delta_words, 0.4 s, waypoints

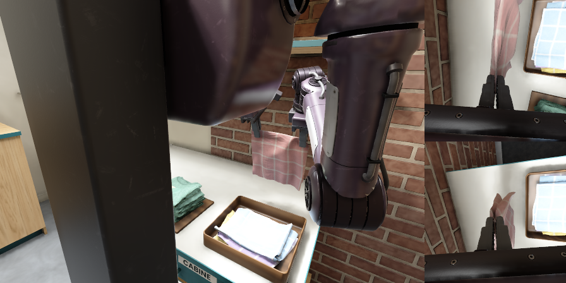R 299 221 661, 20 94 28, -53 34 -77, 3. L 169 218 751, 28 94 22, -54 34 -77, 3. Base. Camera 530, 0 32 95, 100 -1 0

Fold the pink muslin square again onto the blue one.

R right 1 near 1 tipaway 0 open 1 L near 1 tipaway 0 open 1 B500500500
